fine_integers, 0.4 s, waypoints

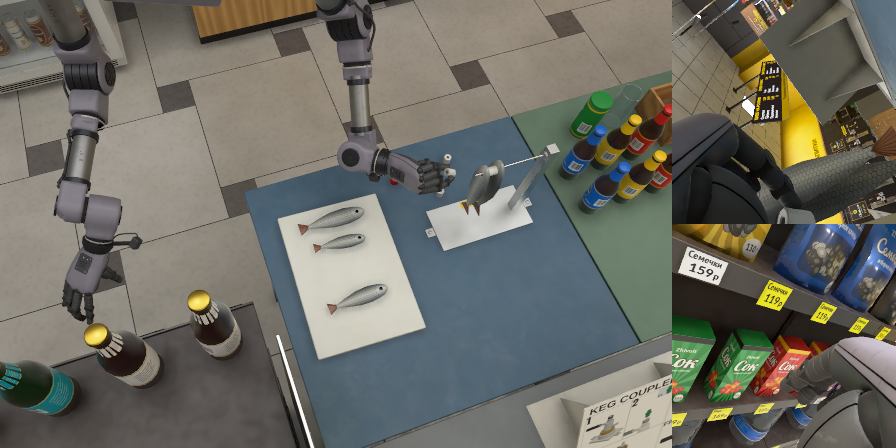R 525 -173 45, 21 -1 -98, 89 -40 20, 96, tips 15 -12 123, 26 105 124, 5 106 125, -16 106 122, -40 102 103. L 227 619 190, -29 96 0, -93 -28 -26, 6, tips 14 -32 124, 22 -61 125, 5 -45 63, -12 -43 56, -28 -40 51. Base. Camera 913 346 1340, -42 1 -91, -4 100 3
52541,-17278,4507,25160,16429,2652,9600,1506,-1206,12306,2592,10543,12444,500,10634,12532,-1610,10619,12174,-3972,10203,10318,22699,61917,19032,-14993,8367,12319,568,1420,-3194,12419,2165,-6052,12519,500,-4471,6303,-1176,-4272,5581,-2765,-3974,5135,0,0,0

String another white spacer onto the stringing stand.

52539,-17265,4503,25167,16437,2654,9600,1499,-1201,12307,2591,10539,12445,500,10631,12533,-1610,10615,12175,-3972,10200,10320,28731,61535,25815,-10887,6101,14891,0,1615,-4289,12113,2070,-5047,12151,500,-4477,6301,-1165,-4276,5573,-2744,-3981,5128,-5,16,1
